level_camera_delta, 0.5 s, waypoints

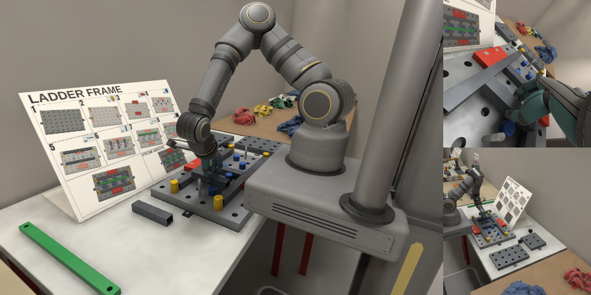R -21 346 627, -2 100 3, 51 -2 86, 19, tips 13 24 104, 19 56 105, 6 56 105. Base. Camera 388, 1 37 93, 100 -3 0

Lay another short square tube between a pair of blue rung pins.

R499508500499500498485t502523492i499487496m500489496 B500500500
